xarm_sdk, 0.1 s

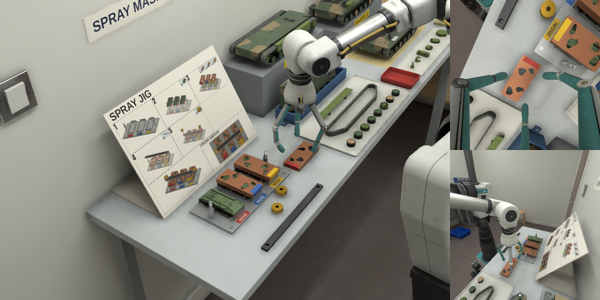R 543 -198 849, 0 1 -100, 98 21 0, 83, tips 0 -48 199, 41 24 199, -42 24 199. Base. Camera -201 721 1745, 60 -52 -61, -69 -72 -5
arm.set_servo_cartesian([543.4, -198.4, 848.6, -179.9, -0.5, 102.1])
arm.set_gripper_position(405)
arm.move_thumb(0.0, -48.2, 199.4)
arm.move_index(41.4, 24.3, 199.1)
arm.move_middle(-41.5, 24.3, 199.0)
base.move(0.0, 0.0, 0.0)

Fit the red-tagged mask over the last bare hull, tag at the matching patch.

arm.set_servo_cartesian([543.9, -202.2, 841.2, -179.7, -0.2, 100.8])
arm.set_gripper_position(408)
arm.move_thumb(0.0, -48.3, 199.4)
arm.move_index(41.2, 24.0, 199.2)
arm.move_middle(-41.3, 23.9, 199.0)
base.move(0.1, -0.2, 0.0)
